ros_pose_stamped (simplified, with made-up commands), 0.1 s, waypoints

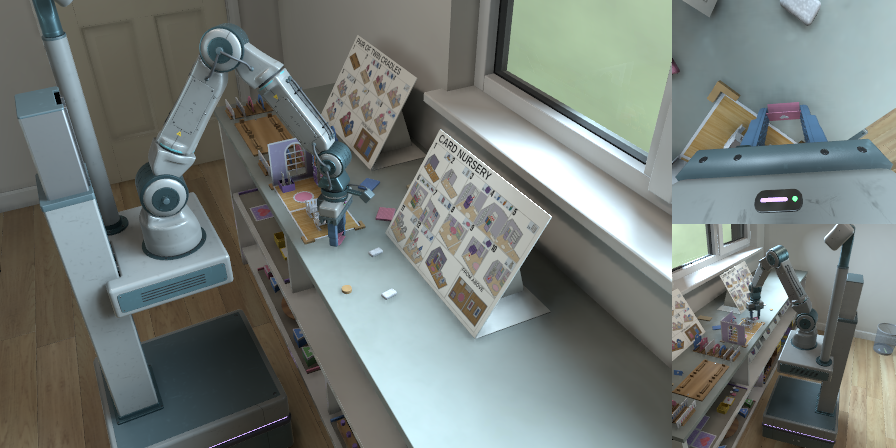R 439 -188 734, -1 1 -100, -72 -69 0, 41. Base. Camera -83 -1432 1710, 32 76 -57, 91 -42 -5
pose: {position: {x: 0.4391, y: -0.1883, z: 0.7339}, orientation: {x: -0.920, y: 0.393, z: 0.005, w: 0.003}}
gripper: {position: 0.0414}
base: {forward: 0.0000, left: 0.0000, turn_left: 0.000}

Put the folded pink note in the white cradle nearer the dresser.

pose: {position: {x: 0.4394, y: -0.1881, z: 0.7832}, orientation: {x: -0.948, y: 0.318, z: 0.003, w: 0.003}}
gripper: {position: 0.0368}
base: {forward: 0.0002, left: 0.0000, turn_left: 0.001}
